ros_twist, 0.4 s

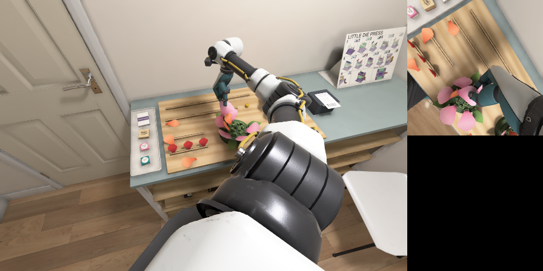R 311 -585 162, -59 33 -74, 73 -16 -66, 0, tips 18 38 124, 17 51 125, 6 45 64, -10 43 56, -22 42 51. Base. Head -53 53. Camera 35 -67 691, 36 -48 -80, -80 -60 0

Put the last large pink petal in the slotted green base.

twist: {linear: {x: -0.122, y: -0.135, z: -0.030}, angular: {x: -0.60, y: 0.46, z: -0.84}}
gripper: {position: 0.000}
thumb: {thumb_x: 0.000, thumb_y: 0.000, thumb_z: 0.000}
index: {index_x: 0.000, index_y: 0.000, index_z: 0.000}
middle: {middle_x: 0.000, middle_y: 0.000, middle_z: -0.003}
ring: {ring_x: 0.000, ring_y: 0.000, ring_z: 0.000}
little: {little_x: 0.000, little_y: 0.000, little_z: 0.000}
cmd_vel: {linear: {x: 0.000, y: 0.000}, angular: {z: 0.000}}
head: {pan: 0.00, tilt: 0.00}
